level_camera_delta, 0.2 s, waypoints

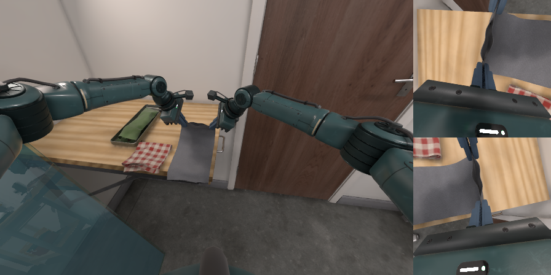R 25 362 541, -47 78 41, 13 -40 91, 3. L -92 362 559, 33 88 34, -14 41 -90, 3. Base. Head 2 38. Camera 1260, 0 61 79, 100 0 0

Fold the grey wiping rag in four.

R500498499500500500501 L500498499500500500501 B500500500 E500500
